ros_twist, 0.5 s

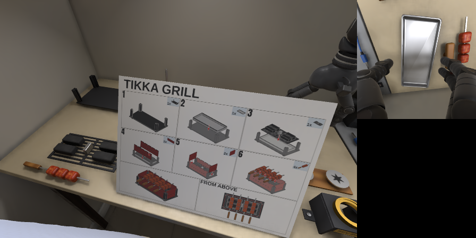R 698 -139 70, -1 0 -100, -7 100 0, 117, tips 0 -71 177, 15 69 178, -15 69 178. Base. Camera 127 37 441, 63 37 -69, 50 -87 0

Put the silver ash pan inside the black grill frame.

twist: {linear: {x: 0.003, y: 0.005, z: -0.015}, angular: {x: -0.01, y: 0.00, z: -0.02}}
gripper: {position: 0.118}
thumb: {thumb_x: 0.000, thumb_y: 0.000, thumb_z: 0.000}
index: {index_x: 0.000, index_y: 0.000, index_z: 0.000}
middle: {middle_x: 0.000, middle_y: 0.000, middle_z: 0.000}
cmd_vel: {linear: {x: 0.000, y: 0.000}, angular: {z: 0.000}}
